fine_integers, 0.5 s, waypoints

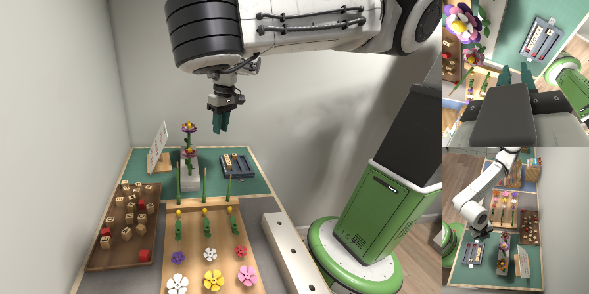R 538 -298 208, 0 0 -100, -93 -37 0, 25. Base. Camera 798 306 508, -35 -79 -49, -93 36 8
53794,-29817,20827,26029,-17564,53,2500,0,0,0

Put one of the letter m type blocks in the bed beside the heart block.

61940,-29480,27194,30969,-5066,46,2500,24,-15,3
